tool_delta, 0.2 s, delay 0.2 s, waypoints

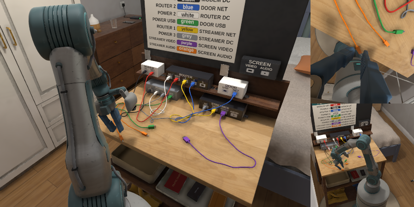R -185 589 685, 26 95 -14, 93 -29 -21, 22. Base. Camera 645, -3 56 83, 100 5 0

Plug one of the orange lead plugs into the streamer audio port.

R501494506496516449500 B499500500
